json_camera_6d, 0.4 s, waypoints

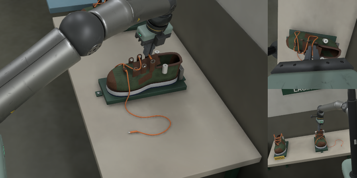R 48 -128 1279, -17 57 80, 85 -32 42, 5. Camera 932, 5 -73 -68
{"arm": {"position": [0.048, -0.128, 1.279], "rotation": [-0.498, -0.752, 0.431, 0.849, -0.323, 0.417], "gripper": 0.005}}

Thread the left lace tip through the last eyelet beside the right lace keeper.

{"arm": {"position": [0.058, -0.114, 1.275], "rotation": [-0.355, -0.707, 0.612, 0.931, -0.209, 0.299], "gripper": 0.000}}
